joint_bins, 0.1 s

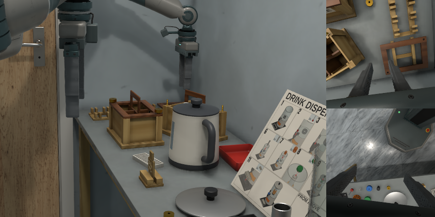R joints 83 43 -75 139 -87 100 -105, 405 -175 309, 0 0 -100, -35 94 0, 128. L joints 51 89 -73 76 95 -68 18, 405 773 139, 0 -1 -100, -53 85 -1, 42. Torso joints 776. Base. Camera 860 -1141 597, -26 93 -27, 96 28 3

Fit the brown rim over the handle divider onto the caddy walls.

128 128 128 128 128 128 128 255 123 124 126 122 130 134 125 83 128 128 128 128
